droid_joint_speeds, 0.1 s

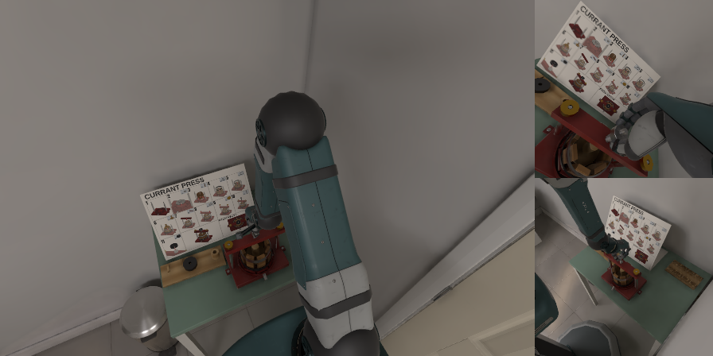R joints 2 37 134 -25 1, 488 -2 234, -6 1 -100, 100 -5 -6, 22, tips 15 28 124, 24 65 125, 7 66 125. Torso joints 842. Base. Camera 14 143 1014, 64 -26 -72, -38 -93 0

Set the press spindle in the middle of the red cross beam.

[0.00, 0.19, -0.05, -0.14, 0.00, 0.92, 0.000, 0.000, 0.000, 0.000, 0.000, 0.000, 0.000, 0.000, 0.000, 0.000, 0.000, 0.000, 0.00]
